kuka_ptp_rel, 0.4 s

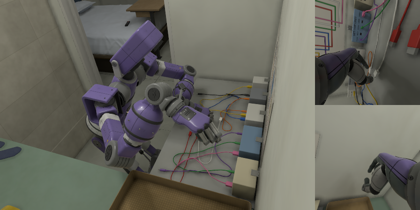R joints 114 51 -35 96 38 -97 45, 607 -368 447, 46 -6 -89, 78 -45 43, 10, tips 17 29 107, 18 65 108, 7 43 74, -10 41 66. L joints 81 41 -84 131 0 -107 42, 462 163 46, 27 62 -73, -94 34 -6, 16, tips 15 -25 124, 15 -68 125, 6 -44 74, -10 -40 66. Torso joints 399. Base. Camera 724 -865 1015, -39 68 -62, 91 38 -15

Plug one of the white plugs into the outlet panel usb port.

R: PTP_REL {A1 -0.02, A2 0.05, A3 0.03, A4 0.01, A5 0.03, A6 0.02, A7 -0.01}
R: GRIP(10.3)
L: PTP_REL {A1 -2.75, A2 0.19, A3 -1.39, A4 -4.53, A5 -3.20, A6 4.43, A7 1.71}
L: GRIP(15.5)
